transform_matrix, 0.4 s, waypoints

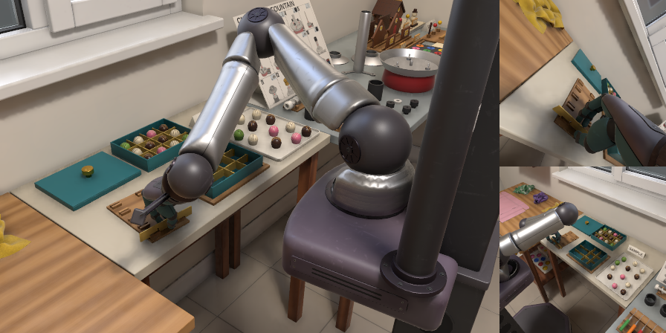R 445 81 786, 5 -28 -96, 97 -23 11, 13, tips 15 33 124, 24 61 125, 6 61 125, -10 40 66, -22 39 59. Camera -114 718 1430, 42 -74 -52, -86 -50 2
matrix: 0.255 0.966 0.045 0.445 0.932 -0.233 -0.278 0.081 -0.257 0.113 -0.960 0.786; gripper: 0.013; thumb: 0.015 0.033 0.124; index: 0.024 0.061 0.125; middle: 0.006 0.061 0.125; ring: -0.010 0.040 0.066; little: -0.022 0.039 0.059

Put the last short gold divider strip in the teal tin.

matrix: 0.257 0.965 0.046 0.445 0.932 -0.235 -0.276 0.081 -0.256 0.114 -0.960 0.786; gripper: 0.002; thumb: 0.015 0.039 0.124; index: 0.024 0.054 0.125; middle: 0.006 0.055 0.125; ring: -0.010 0.040 0.065; little: -0.021 0.039 0.059
